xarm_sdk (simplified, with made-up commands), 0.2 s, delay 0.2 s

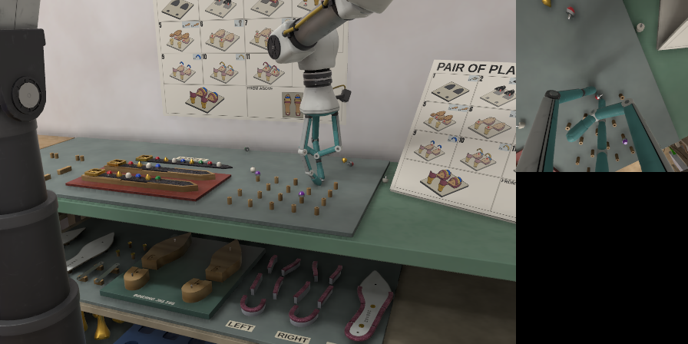R 538 -316 23, 0 -7 -100, -87 -49 4, 40, tips 0 -20 201, -38 -22 123, -13 8 201. Base. Camera -457 -575 361, 88 37 -30, 38 -93 -3
arm.set_servo_cartesian([537.5, -316.4, 22.6, 177.8, -3.5, -60.6])
arm.set_gripper_position(194)
arm.move_thumb(0.0, -20.4, 200.5)
arm.move_index(-37.9, -21.6, 122.6)
arm.move_middle(-12.9, 7.5, 200.5)
base.move(0.0, 0.0, 0.0)

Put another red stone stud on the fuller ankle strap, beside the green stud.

arm.set_servo_cartesian([538.5, -316.5, 28.0, 177.8, -3.5, -60.6])
arm.set_gripper_position(181)
arm.move_thumb(0.0, -15.6, 199.5)
arm.move_index(-37.9, -21.6, 123.1)
arm.move_middle(-13.2, 8.0, 199.8)
base.move(0.1, -0.2, 0.0)
